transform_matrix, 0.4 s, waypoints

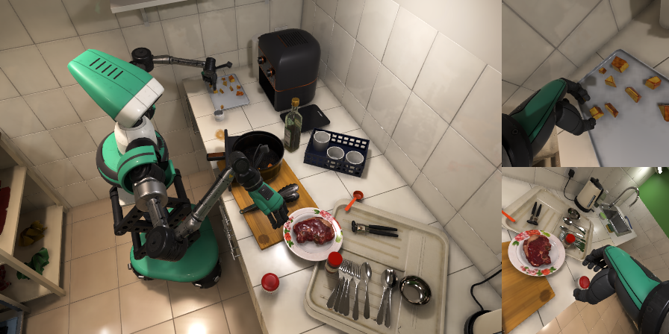R 391 -532 263, -1 0 -100, 55 -84 0, 54, tips 15 12 124, 21 81 126, 4 81 126, -12 82 122, -27 84 109. L 479 477 49, -1 0 -100, -10 -99 0, 38, tips 15 -20 124, 24 -73 125, 6 -74 125, -10 -40 66, -21 -39 59. Base. Camera 171 -998 1123, 20 60 -77, 93 -36 -4
right matrix: 0.836 0.548 -0.006 0.391 0.548 -0.836 0.001 -0.532 -0.005 -0.004 -1.000 0.263; gripper: 0.054; thumb: 0.015 0.012 0.124; index: 0.021 0.081 0.126; middle: 0.004 0.081 0.126; ring: -0.012 0.082 0.122; little: -0.027 0.084 0.109
left matrix: 0.995 -0.104 -0.006 0.479 -0.104 -0.995 0.002 0.477 -0.006 -0.001 -1.000 0.049; gripper: 0.038; thumb: 0.015 -0.020 0.124; index: 0.024 -0.073 0.125; middle: 0.006 -0.074 0.125; ring: -0.010 -0.040 0.066; little: -0.021 -0.039 0.059
base: 0.000 0.000 0.000

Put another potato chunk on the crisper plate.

right matrix: 0.837 0.548 -0.007 0.391 0.548 -0.837 0.001 -0.532 -0.005 -0.005 -1.000 0.263; gripper: 0.055
left matrix: 0.995 -0.095 -0.006 0.481 -0.095 -0.995 0.002 0.476 -0.006 -0.001 -1.000 0.017; gripper: 0.039; thumb: 0.014 -0.021 0.124; index: 0.024 -0.074 0.125; middle: 0.006 -0.073 0.125; little: -0.021 -0.039 0.058
base: 0.000 0.001 0.000
